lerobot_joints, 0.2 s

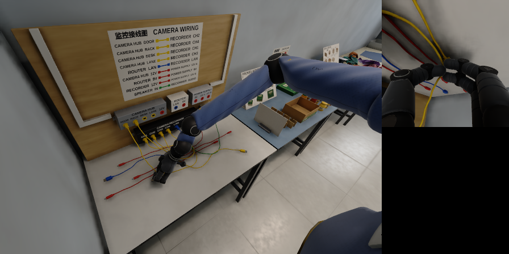R joints 75 37 -114 105 -31 -25 6, 728 -52 30, 31 35 -88, -74 67 1, 0, tips 0 -10 159, 15 6 160, -15 5 160. Torso joints 879. Base. Camera 288 185 822, 51 -53 -68, -68 -73 6
{"j1.pos": 75.5, "j2.pos": 37.2, "j3.pos": -113.8, "j4.pos": 104.9, "j5.pos": -31.0, "j6.pos": -25.0, "j7.pos": 5.9, "grip.pos": 0, "thumb_x.pos": 0.0, "thumb_y.pos": -10.2, "thumb_z.pos": 158.6, "index_x.pos": 15.2, "index_y.pos": 5.7, "index_z.pos": 159.8, "middle_x.pos": -15.2, "middle_y.pos": 4.8, "middle_z.pos": 159.6, "t1.pos": 878.6, "forward.pos": 0.0, "left.pos": 0.0, "turn_left.pos": 0.0}

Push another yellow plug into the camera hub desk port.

{"j1.pos": 75.5, "j2.pos": 39.6, "j3.pos": -113.2, "j4.pos": 105.1, "j5.pos": -31.2, "j6.pos": -25.0, "j7.pos": 6.9, "grip.pos": 0, "thumb_x.pos": 0.0, "thumb_y.pos": 9.2, "thumb_z.pos": 145.2, "index_x.pos": 15.2, "index_y.pos": -9.6, "index_z.pos": 150.5, "middle_x.pos": -15.2, "middle_y.pos": -9.9, "middle_z.pos": 150.6, "t1.pos": 878.5, "forward.pos": 0.0, "left.pos": 0.0, "turn_left.pos": 0.0}
